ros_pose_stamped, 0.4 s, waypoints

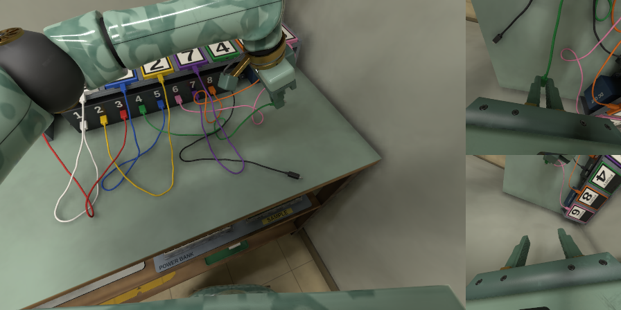R 579 -232 1251, 21 -14 -97, 57 82 1, 55. L 525 -119 947, 11 -32 -94, 95 31 0, 11. Base. Head -3 57. Camera 167 -3 1285, 54 -3 -84, -5 -100 0
right_pose: {position: {x: 0.5787, y: -0.2323, z: 1.2513}, orientation: {x: 0.295, y: 0.947, z: -0.036, w: 0.124}}
right_gripper: {position: 0.0553}
left_pose: {position: {x: 0.5251, y: -0.1186, z: 0.9465}, orientation: {x: 0.577, y: 0.798, z: -0.102, w: 0.140}}
left_gripper: {position: 0.0113}
base: {forward: 0.0000, left: 0.0000, turn_left: 0.000}
head: {pan: -0.049, tilt: 0.999}

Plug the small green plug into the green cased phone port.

right_pose: {position: {x: 0.5787, y: -0.2323, z: 1.2513}, orientation: {x: 0.295, y: 0.947, z: -0.038, w: 0.124}}
left_pose: {position: {x: 0.5680, y: -0.0607, z: 1.0065}, orientation: {x: 0.354, y: 0.925, z: -0.051, w: 0.130}}
left_gripper: {position: 0.0002}
base: {forward: 0.0001, left: -0.0002, turn_left: 0.000}
head: {pan: -0.033, tilt: 0.987}
